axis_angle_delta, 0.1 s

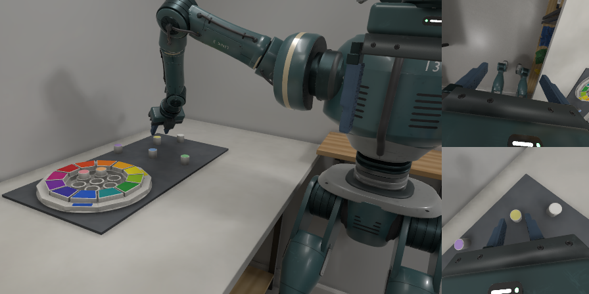R -53 -737 847, -31 -58 -75, -88 47 0, 40. L 478 51 1126, 0 0 -100, 0 -100 0, 110. Base. Camera 874 62 1215, -82 -48 -32, -52 85 7

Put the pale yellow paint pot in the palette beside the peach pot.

right position: 0.0 -0.3 -0.2; rotation: 0.52 0.24 0.82 8.4
base: 0.0 0.0 0.0
